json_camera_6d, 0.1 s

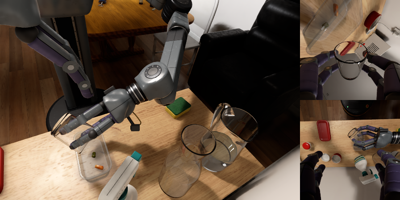R -195 -8 273, -11 69 71, 87 -27 40, 151, tips 22 -87 176, 22 87 176, -22 87 176, -22 -87 176. L -202 88 477, -84 55 -2, 9 10 -99, 68, tips 22 45 176, 22 -43 176, -22 -41 176, -22 43 175. Camera 551, 11 -69 -71
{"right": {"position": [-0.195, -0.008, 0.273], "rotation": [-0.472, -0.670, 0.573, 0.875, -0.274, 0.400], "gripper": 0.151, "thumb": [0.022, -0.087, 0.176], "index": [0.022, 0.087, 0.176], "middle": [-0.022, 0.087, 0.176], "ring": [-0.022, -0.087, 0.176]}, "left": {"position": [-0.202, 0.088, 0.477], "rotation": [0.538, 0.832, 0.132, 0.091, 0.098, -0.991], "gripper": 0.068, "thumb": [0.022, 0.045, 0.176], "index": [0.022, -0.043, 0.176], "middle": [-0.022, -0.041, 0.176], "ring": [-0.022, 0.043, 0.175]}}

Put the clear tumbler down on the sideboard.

{"right": {"position": [-0.195, -0.009, 0.272], "rotation": [-0.472, -0.669, 0.574, 0.875, -0.274, 0.400], "gripper": 0.151, "thumb": [0.022, -0.087, 0.176], "index": [0.022, 0.087, 0.176], "middle": [-0.022, 0.087, 0.176], "ring": [-0.022, -0.087, 0.176]}, "left": {"position": [-0.212, 0.082, 0.476], "rotation": [0.666, 0.746, -0.012, -0.043, 0.022, -0.999], "gripper": 0.053, "thumb": [0.022, 0.032, 0.174], "index": [0.022, -0.020, 0.171], "middle": [-0.022, -0.019, 0.171], "ring": [-0.022, 0.020, 0.171]}}
